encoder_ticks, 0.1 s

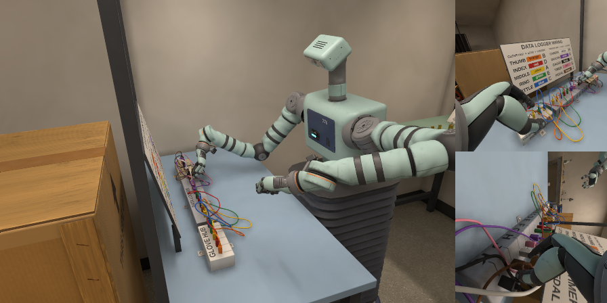R joints 33 18 14 93 85 -103 -66, 581 -246 902, 64 0 -77, 0 100 0, 19, tips 14 18 105, 12 62 106, 5 36 62. L joints 60 106 -63 125 148 -20 -2, 438 244 1057, 0 -64 -77, -94 25 -21, 16, tips 13 -19 105, 13 -60 105, 5 -36 62. Torso joints 248. Base. Camera 756 963 1535, -25 -88 -40, -95 29 -5
2426,2254,2204,3106,3015,878,1301,19,14,18,105,12,62,106,5,36,62,2730,3251,1334,3470,3727,1822,2030,16,13,-19,105,13,-60,105,5,-36,62,248,0,0,2048

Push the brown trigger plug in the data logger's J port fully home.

2417,2269,2205,3172,3055,827,1375,21,13,14,105,13,58,105,5,36,62,2729,3250,1333,3470,3726,1823,2029,16,13,-19,105,13,-60,105,5,-36,62,249,0,0,2048
